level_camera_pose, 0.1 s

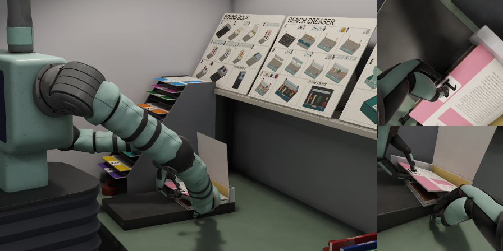R 30 662 1803, -32 81 48, 50 -29 82, 5, tips 13 30 105, 18 48 105, 3 48 105. L -35 616 1906, 72 60 35, 54 -80 26, 2, tips 12 -34 103, 18 -49 105, 3 -49 105. Base. Camera 1507, 0 20 98, 100 0 0
R507665701468581548550471582005t500500500i500500500m500500500 L491654726572560535554420526002t500500500i500500500m500500500 B500500500

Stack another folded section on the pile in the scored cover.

R507665702468581548550471582011i501511502 L491654727570563534556422527007t500502500i500498500m501498500
